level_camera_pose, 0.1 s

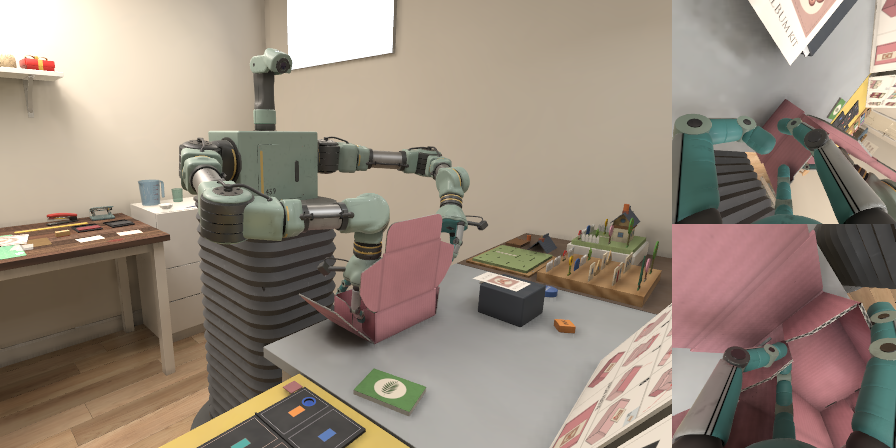R 61 399 815, -4 100 9, 48 -6 88, 60, tips 0 -5 143, 85 49 138, -9 6 145. L 295 322 995, -16 79 -60, 53 -44 -72, 51, tips 0 0 147, 17 -9 108, -70 -41 147. Base. Camera 1236, 0 22 97, 100 -1 0
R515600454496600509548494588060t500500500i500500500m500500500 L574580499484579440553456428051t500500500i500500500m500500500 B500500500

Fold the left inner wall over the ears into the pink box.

R516602453496600508548495588044t500505497i487494508m510494494 L570579495481576438554455429053t500501500m497498499
